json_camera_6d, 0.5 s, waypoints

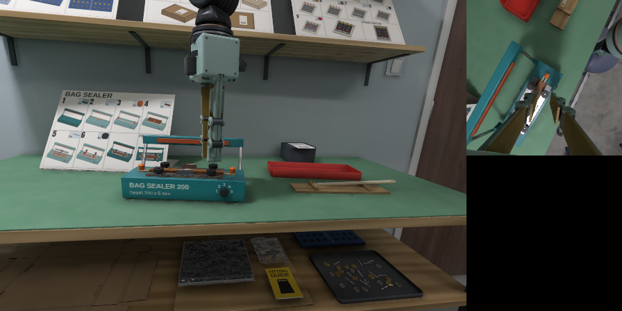R -53 -14 531, -4 97 23, 39 22 -89, 34. Base. Camera 237, 4 -97 -23
{"arm": {"position": [-0.053, -0.014, 0.531], "rotation": [0.920, -0.056, 0.388, 0.390, 0.222, -0.894], "gripper": 0.034}, "base": [0.000, 0.000, 0.000]}

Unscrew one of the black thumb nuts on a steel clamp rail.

{"arm": {"position": [-0.054, 0.019, 0.536], "rotation": [0.923, -0.045, 0.382, 0.382, 0.224, -0.897], "gripper": 0.034}, "base": [0.000, 0.000, 0.000]}
